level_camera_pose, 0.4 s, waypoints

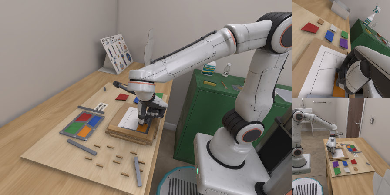R 47 453 529, -4 100 -4, 51 6 86, 0, tips 24 54 153, 26 79 155, 9 63 95, -14 59 84, -30 57 76. Base. Camera 484, 6 51 86, 99 -12 0
R512613382496600496551506586000t500500500i500500500m500500500r500500500l500500500 B500500500

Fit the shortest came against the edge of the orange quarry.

R512613382496600496551506586006t500493501i499507501m500499507r500498510l500498508
